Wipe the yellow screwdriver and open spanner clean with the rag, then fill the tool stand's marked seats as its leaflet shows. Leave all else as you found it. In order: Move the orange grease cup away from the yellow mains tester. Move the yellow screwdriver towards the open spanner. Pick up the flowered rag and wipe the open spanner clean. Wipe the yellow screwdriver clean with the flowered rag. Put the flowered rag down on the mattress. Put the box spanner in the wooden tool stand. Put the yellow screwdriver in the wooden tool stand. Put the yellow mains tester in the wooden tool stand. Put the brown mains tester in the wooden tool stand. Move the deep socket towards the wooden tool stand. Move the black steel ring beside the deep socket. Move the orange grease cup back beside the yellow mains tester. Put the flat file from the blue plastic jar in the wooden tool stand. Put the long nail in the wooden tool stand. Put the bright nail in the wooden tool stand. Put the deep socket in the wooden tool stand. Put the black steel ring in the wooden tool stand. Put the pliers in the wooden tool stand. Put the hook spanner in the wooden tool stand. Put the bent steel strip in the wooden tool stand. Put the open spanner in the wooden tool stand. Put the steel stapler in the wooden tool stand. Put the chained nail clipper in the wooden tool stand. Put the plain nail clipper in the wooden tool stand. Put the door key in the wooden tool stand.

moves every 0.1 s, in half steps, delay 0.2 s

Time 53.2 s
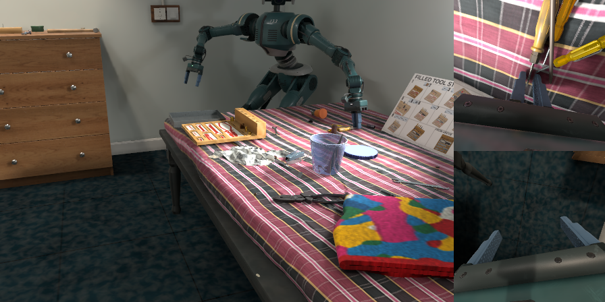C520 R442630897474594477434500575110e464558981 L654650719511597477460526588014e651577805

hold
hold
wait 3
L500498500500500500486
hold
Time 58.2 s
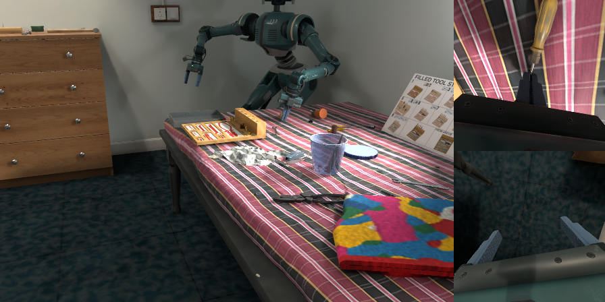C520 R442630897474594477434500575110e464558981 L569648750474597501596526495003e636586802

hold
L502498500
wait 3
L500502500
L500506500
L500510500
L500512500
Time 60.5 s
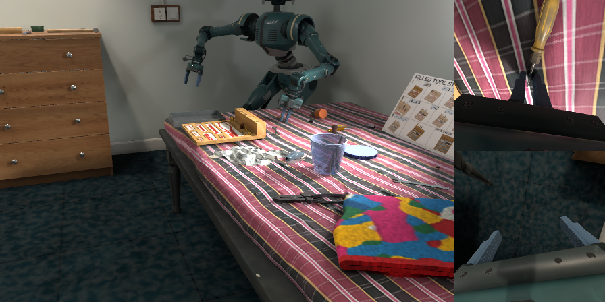C520 R442630897474594477434500575110e464558981 L569649750474597501596526495015e636587802

R528472472 L500474502
R557442445 L500446502
R567430433 L502424508
R565432435 L500414518
R567434435 L502406526
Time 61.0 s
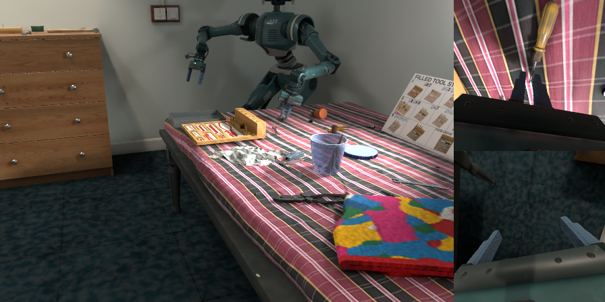C520 R448624891474594477434500575110e463558977 L569644750474597501596526495015e638584801

R563438439 L502404534
R538462464500500500500 L502404538
L502404538
R500500500 L502404538
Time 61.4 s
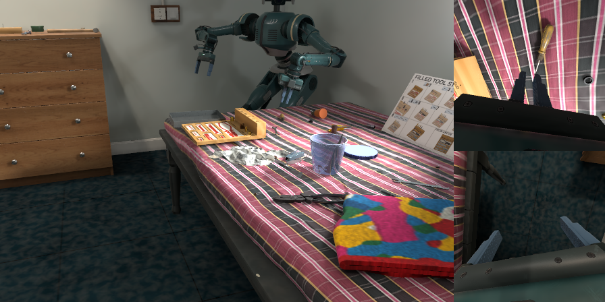C520 R463609877474594478434500575110e458557962 L570624755474597501596526495015e644576800

L502410534
L502444522
hold
hold
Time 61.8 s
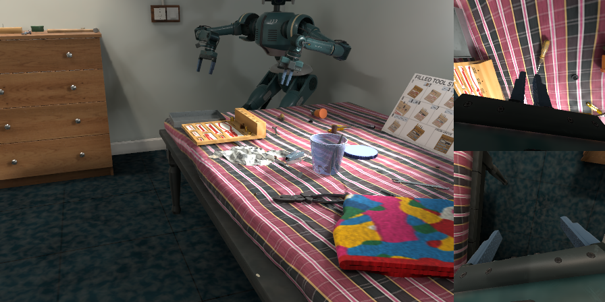C520 R464608876474594477434500575110e458557960 L570601764474597500596526495015e649565799

hold
hold
hold
B502499500
B507498499
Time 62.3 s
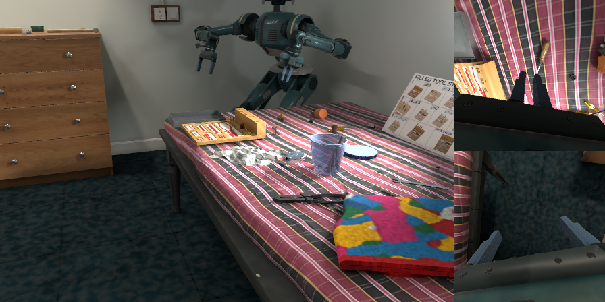C520 R464608876474594477434500575110e458557960 L570601764474597501596526495015e649566799

B514495498
B522493497
L498500500 B530490495
B536488494
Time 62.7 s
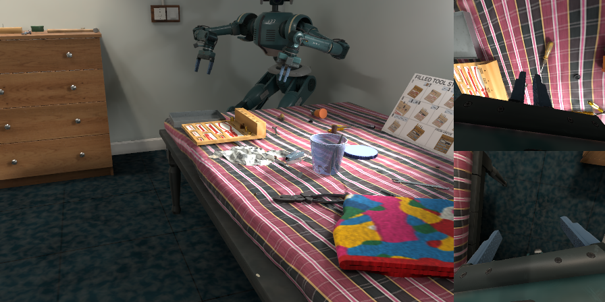C520 R460608875474594477434500575110e455557960 L566601763474597501596526495015e645566797

B542486494
B548484493
B553482492
B557480491
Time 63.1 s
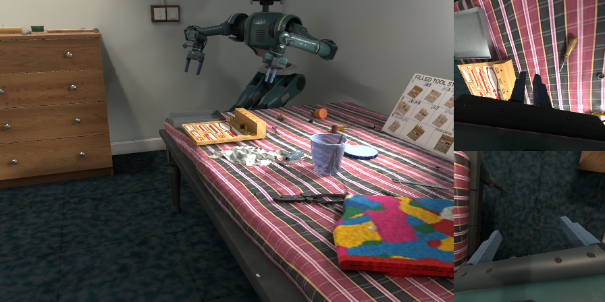C520 R440608869474594478436500577110e436557954 L543600755474597502596526493015e622566787

B560479491
B563478491
B565478490
B566478490
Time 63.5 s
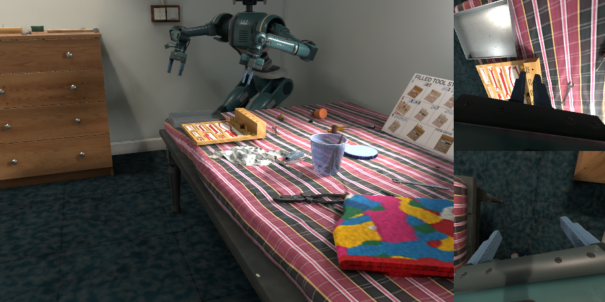C520 R413608863473594479438500578110e411557948 L513600746474597503596526490015e593566776

B566478490
B565477490
B563478490
B561479491
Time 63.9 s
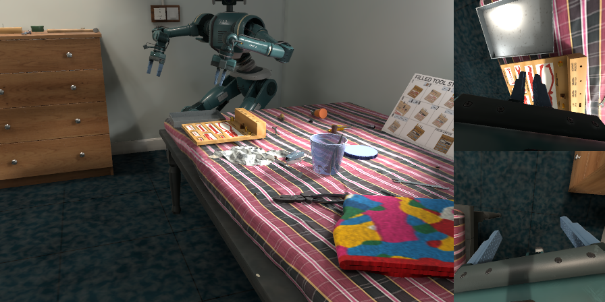C520 R383608856473594480440500580110e383557941 L479601736474597503596526487015e560566764

B558481492
B553482492
B548483492
B543485493
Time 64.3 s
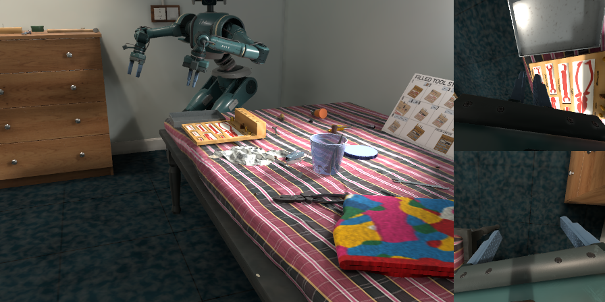C520 R359608852472594480442500582110e364557937 L452601729474597504595526485015e537566756

B537488495
B530490496
B523492496
B516495497
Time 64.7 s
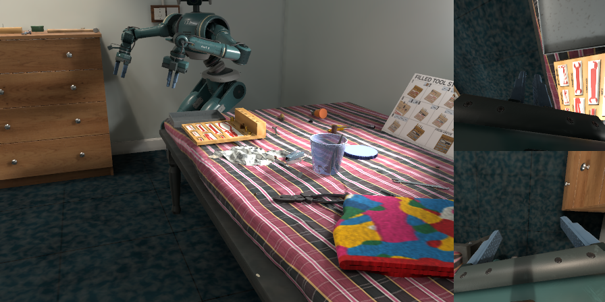C520 R339608848472594481444500583110e343557933 L429601724475597505595526483015e511566748

B508498499
hold
hold
hold
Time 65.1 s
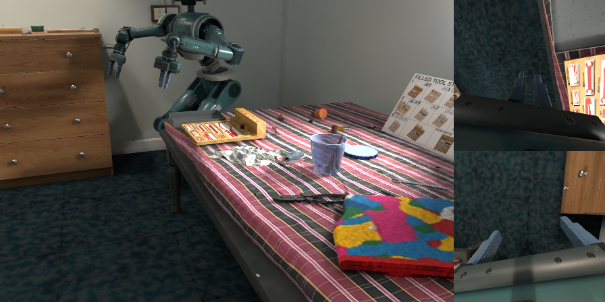C520 R334608848472594481444500583110e339557933 L424601723475597505595526482015e506566747

hold
hold
B503500497
B506501494
B505501495
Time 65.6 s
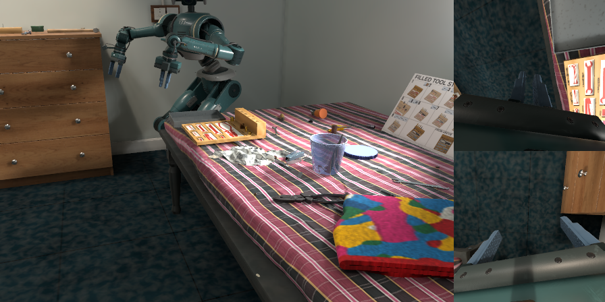C520 R334608848472594481445500583110e339557933 L424600723474597505595526482015e507566747

hold
hold
hold
hold
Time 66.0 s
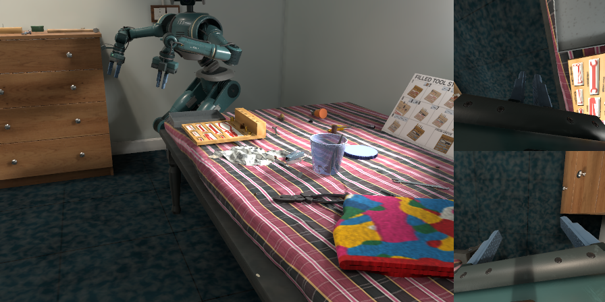C520 R333608848471594481446500584110e338557933 L421601722475597505595526481015e504566745

R500502500 L500502500
R500512500e500512500 L500512500e500512500
R500528500e500528500 L500528500e500528500
R500542500e500540500 L500542500e500540500
R500550500e500546500 L500550500e502544502
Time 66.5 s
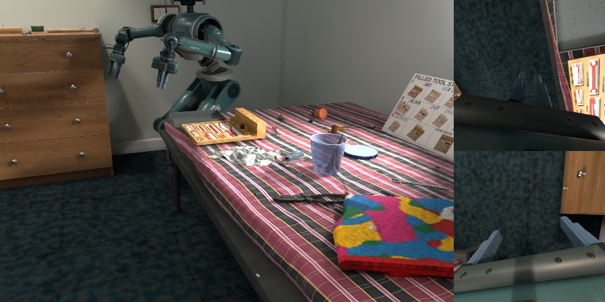C520 R333610848471594481446500584110e339560933 L421603722474597505595526481015e504569745

R500550500e500546500 L500550500e502544502
R500544500e500542500 L500544500e500542500
R500540500e500542500 L500540500e500542500
R500538500e500540500 L500538500e500540500
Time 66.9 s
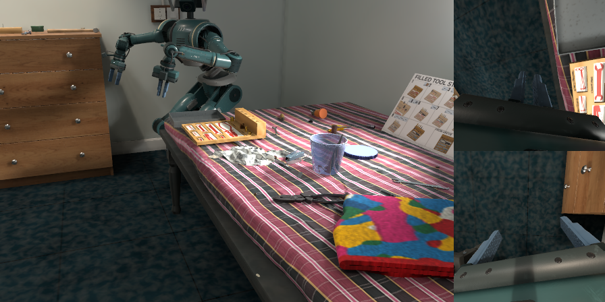C520 R333621848471594481445500584110e339570933 L421613722474597505595526481015e504578745

R500530500e500536500 L500530500e498538498
R500514500e500520500 L500514500e498524498
hold
hold
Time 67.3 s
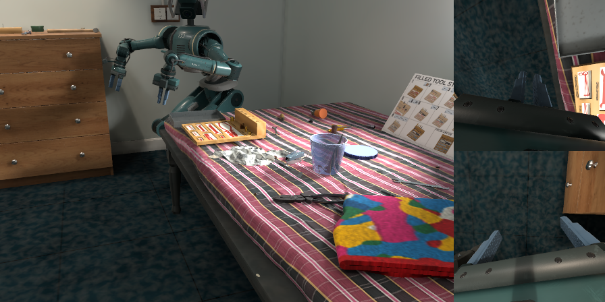C520 R333628848471594481445500584110e339576933 L421620722474597505595526481015e504585745

hold
hold
L520502483496496499507
L540504464489492495500e539450505
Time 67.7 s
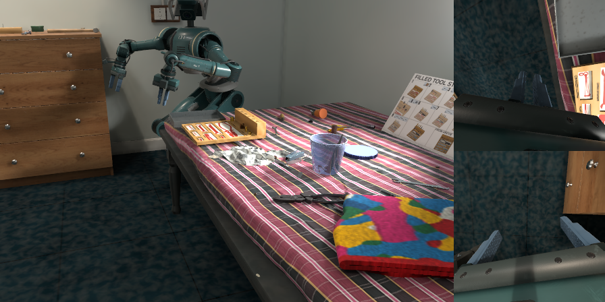C520 R333628848471594481445500584110e339577933 L421620722474597505595526481015e504586745

L547504459487492496500e547406506
L545502460487494496506e537354507
L557502448483490494500e524336517
L576504433479486493507e518366528
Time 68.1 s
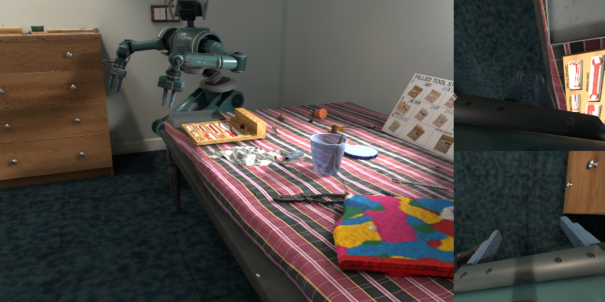C520 R333628848471594481445500584110e338577933 L431622714478597495596521484028e512565746

L590504421477482493500e516410530
L594506417475482493507e512438527
L596506416473484492500e507454521
L598504416472484490506
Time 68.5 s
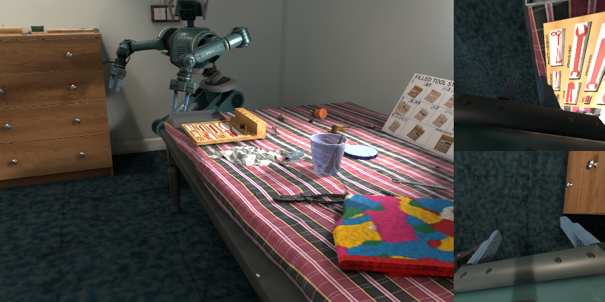C520 R333628848471594481445500584110e338577933 L450623698485596477599514493042e515543752

L598504416475482491500
L598506418475482491507
L598504418474482489500
L598504418474482489507
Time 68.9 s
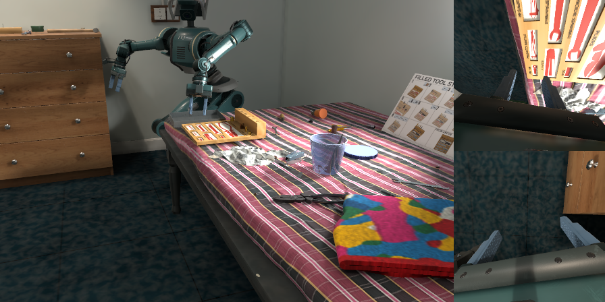C520 R333628848471594481445500584110e338577933 L471624680495590457600507504055e516539755

L598504418473482492500
L598504418473482492506
L598504418473482492500
L598506418475482491507
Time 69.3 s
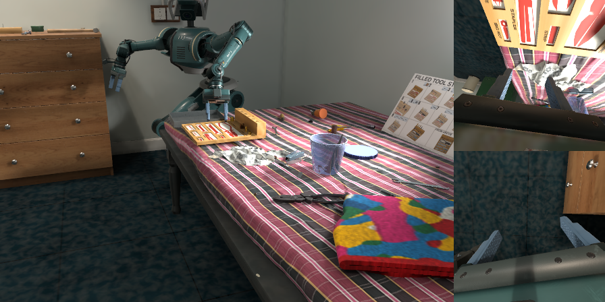C520 R333628848471594481445500584110e339577933 L493624662508580440599502517068e516542753

L598504420474482489500
L596504420472482490500
L571504442479486495500
L533504475
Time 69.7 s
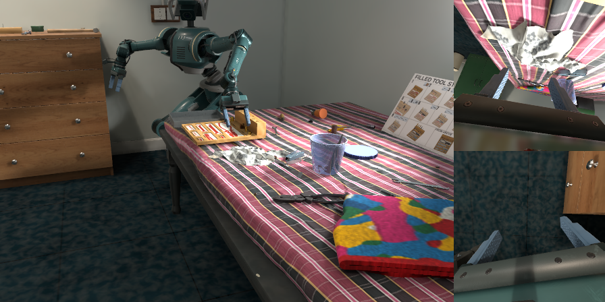C520 R333628848471594481445500584110e338577933 L515625644522565428596500529075e515554749

L507500495498498498500
L498502500
hold
hold
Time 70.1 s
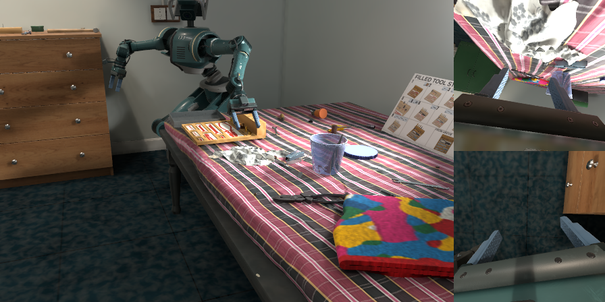C520 R333628848471594481446500584110e338577933 L519625641525562426595500532075e515557748

hold
hold
L500502500
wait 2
L500506498
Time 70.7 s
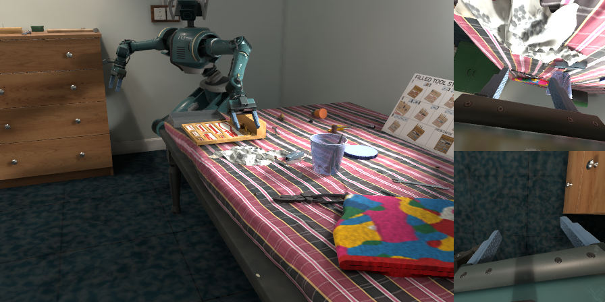C520 R333628848471594481445500584110e338577933 L519626641525562426595500532075e515558748

L503534492
L506562485
L506574485
L506566487
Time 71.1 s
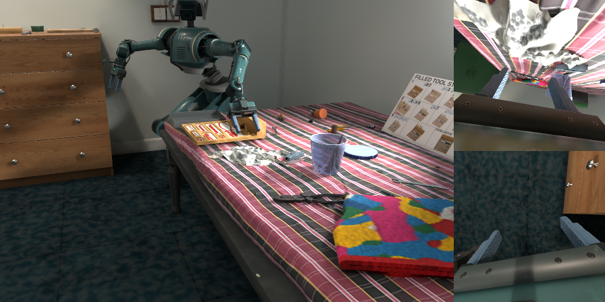C520 R333628848471594481445500584110e338577933 L520633639525563426595500532075e514566747

L503548492
L501534496
L500526498
L500524500
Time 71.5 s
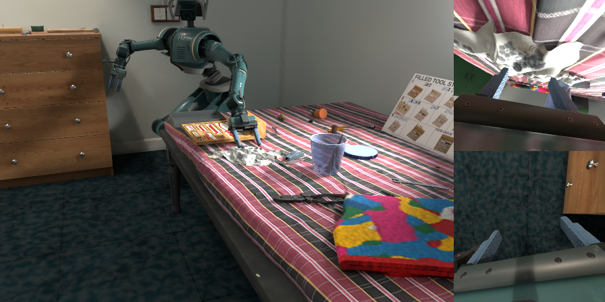C520 R333628848471594481445500584110e338577933 L520643637525562426595500532075e511577746

L500514502
hold
L500500500
hold
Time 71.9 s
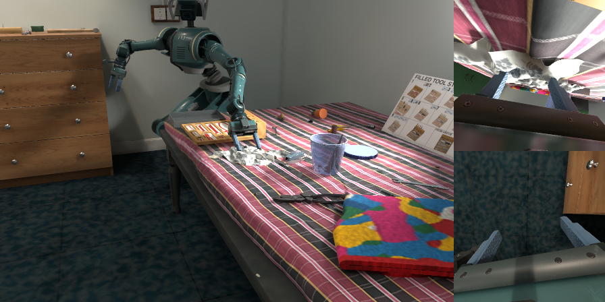C520 R333628848471594481445500584110e338577933 L520648637525562426595500531075e509582746

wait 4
L502500500
hold
hold
hold
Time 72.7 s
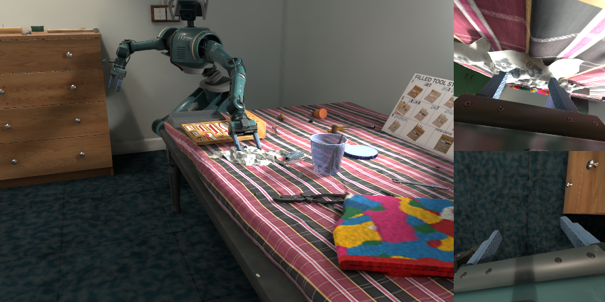C520 R333628848471594481445500584110e338577933 L520647637525562426595500532075e509582746

L500502500
L500506500
L500510500
L500512500
L500512500
L500500500
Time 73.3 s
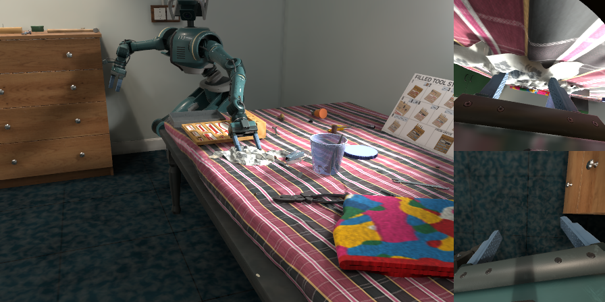C520 R333628848471594481445500584110e338577933 L520649637525562426595500532075e508583746

hold
hold
hold
hold
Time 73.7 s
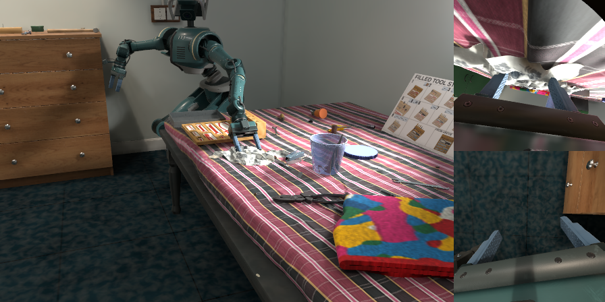C520 R333628848471594481445500584110e338577933 L520649637525562426595500532075e508583746

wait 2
L500502498500500500490
L500502498500500500490
L498502500500500500490
L498502500500500500490
L500502500500500502490
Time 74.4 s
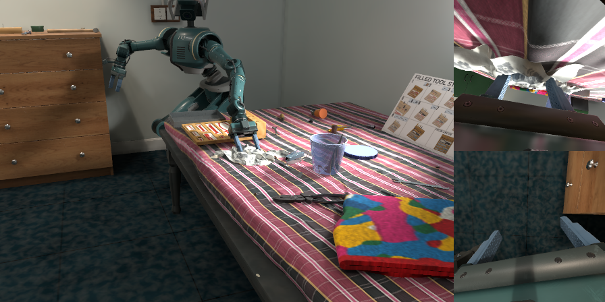C520 R333628848471594481445500584110e338577933 L520649637525562426595500532062e508583746

L500502500500500502490
L500502500500500500490
L498502500500500500490
L498502500500500500490
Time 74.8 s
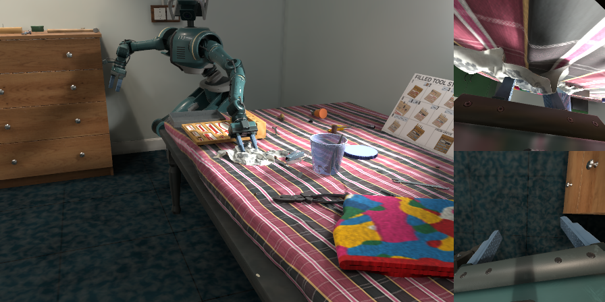C520 R333628848471594481445500584110e338577933 L521649637525562426595500532042e508583746

L500502500500500500490
L500502500500500500490
L500502500500500500490
L500502500500500502490
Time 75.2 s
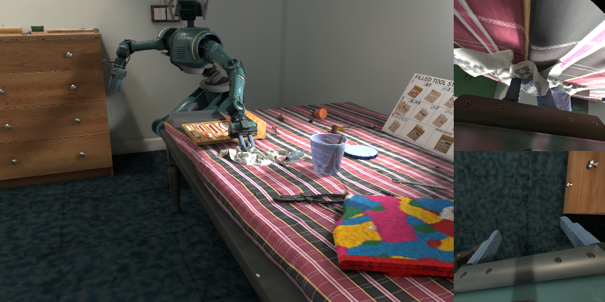C520 R333628848471594481445500584110e338577933 L520649637525562426595500532023e508583746

L500502500500500502492
L500502500500500500494
hold
L500502500502500500495
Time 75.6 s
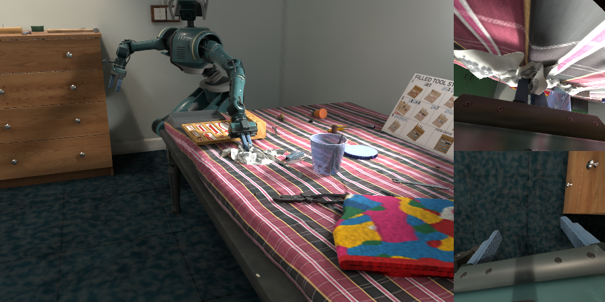C520 R333628848471594481445500584110e338577933 L520649637525562426595500532005e508583746

hold
L500502500500500500500
hold
hold
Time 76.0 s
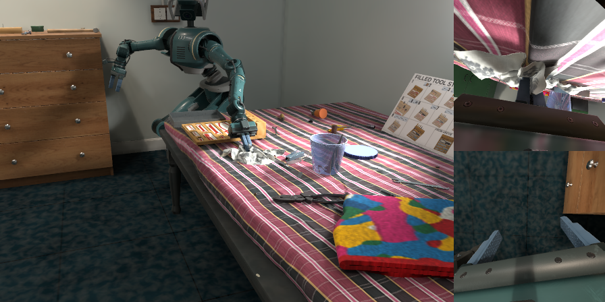C520 R333628848471594481445500584110e338577933 L520649637525562426595500532002e508584746

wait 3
R500494500 L500496500
R500480500e500482500 L500482500e502480500
R500464500e500466500 L500462500e502462500
R500452500e500456500 L500448500e504450499
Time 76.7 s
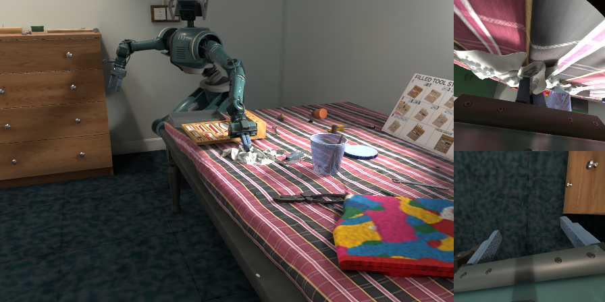C520 R333626848471594481445500584110e338575933 L520647637525562426595500532002e508582746

R500456500e500458500 L500454502e502454500
R500456500e500458500 L500458500e500458500
R500458500e500458500 L500458500e500458500
R500458500e500458500 L500460500e500458500
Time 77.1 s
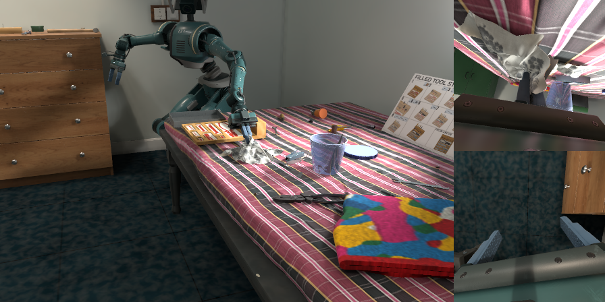C520 R333617848471594481446500584110e338568933 L520638637525562426595500532002e509574746

R500464500e500462500 L502464500e500464500
R500476500e500468500 L500474500e496474501
Re502482500 Le494490501
hold
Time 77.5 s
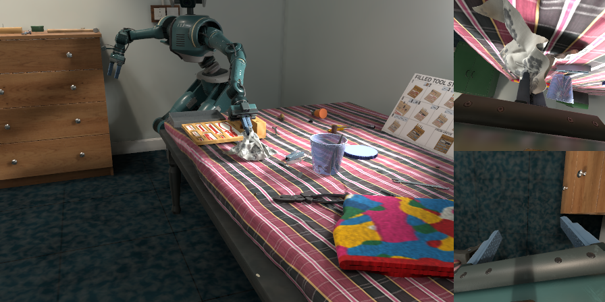C520 R333608848471594481445500584110e338559933 L520629637525562426595500532002e509565746

hold
hold
hold
hold
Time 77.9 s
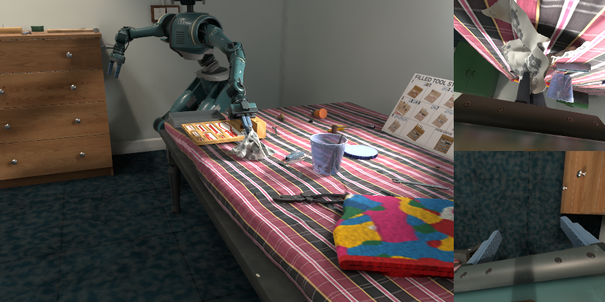C520 R333608848471594481446500584110e339557933 L520629637525562426595500532002e508564746

L499460504
L495422509
L494406513
L488414516
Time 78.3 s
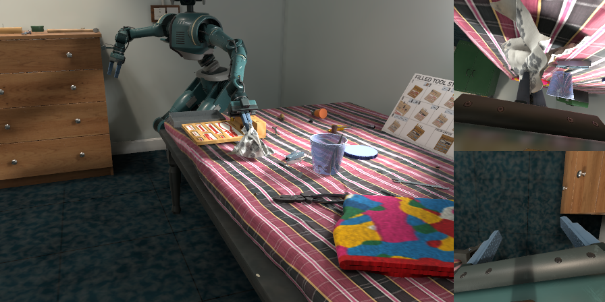C520 R333608848471594481445500584110e339557933 L520623637525562426595500532002e510560746

L480420517502502500500
L466426521504506501500
L447436523510510501500e504434516
L433446527514514500500e506452515
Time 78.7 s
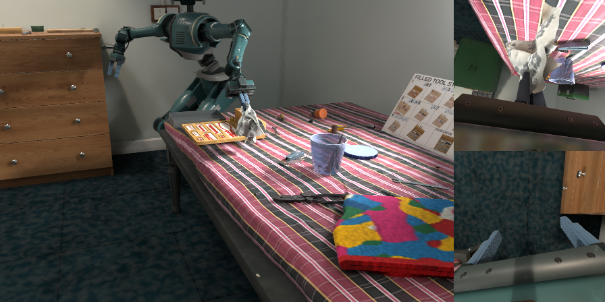C520 R333608848471594481446500584110e339557933 L516603642524563426595500530002e514534748

L421454529516516502500e504462514
L416456532518518502500
L412458532518518500500
L412460532516518500500
